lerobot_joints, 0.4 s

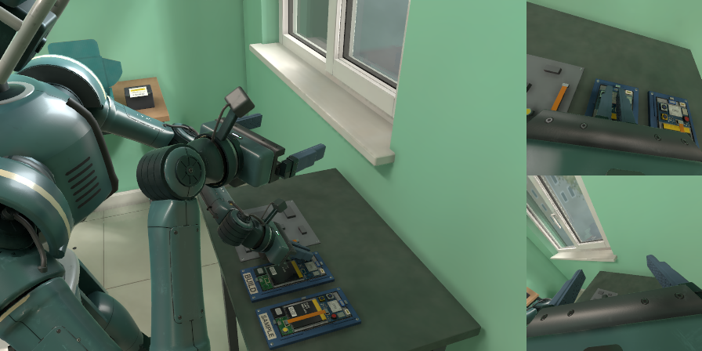R joints 41 35 -13 143 -131 74 32, 436 -111 470, 78 60 -16, 59 -80 -12, 110. L joints 50 24 -90 93 -4 -75 -85, 536 85 49, 80 10 -59, 12 -99 0, 9. Torso joints 448. Base. Camera 299 -669 757, 15 84 -53, 98 -20 -3
{"right_j1.pos": 40.7, "right_j2.pos": 35.5, "right_j3.pos": -13.3, "right_j4.pos": 142.8, "right_j5.pos": -131.2, "right_j6.pos": 74.1, "right_j7.pos": 31.9, "right_grip.pos": 100, "left_j1.pos": 50.0, "left_j2.pos": 24.3, "left_j3.pos": -89.8, "left_j4.pos": 93.4, "left_j5.pos": -3.5, "left_j6.pos": -74.6, "left_j7.pos": -84.5, "left_grip.pos": 8, "t1.pos": 448.4, "forward.pos": 0.0, "left.pos": 0.0, "turn_left.pos": 0.0}

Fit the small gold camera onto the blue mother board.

{"right_j1.pos": 40.7, "right_j2.pos": 35.5, "right_j3.pos": -13.3, "right_j4.pos": 142.8, "right_j5.pos": -131.2, "right_j6.pos": 74.1, "right_j7.pos": 31.9, "right_grip.pos": 100, "left_j1.pos": 47.5, "left_j2.pos": 38.9, "left_j3.pos": -90.9, "left_j4.pos": 108.0, "left_j5.pos": -6.7, "left_j6.pos": -74.5, "left_j7.pos": -82.7, "left_grip.pos": 19, "t1.pos": 448.4, "forward.pos": 0.0, "left.pos": 0.0, "turn_left.pos": 0.0}
